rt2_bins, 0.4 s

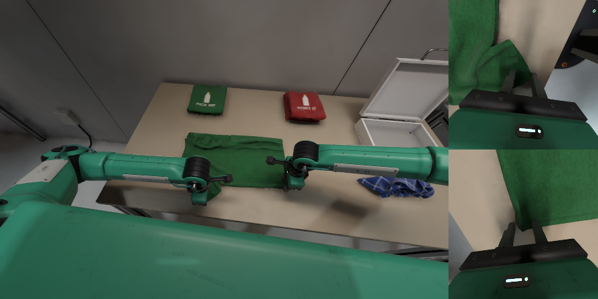R 443 -192 824, 1 0 -100, 100 6 1, 37. L 346 119 822, 0 0 -100, -100 -6 0, 34. Base. Head 8 55. Camera 126 10 1474, 57 8 -82, 14 -99 0

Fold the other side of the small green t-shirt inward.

0 128 128 120 128 128 128 169 128 128 121 128 128 128 176 128 128 128 128 128
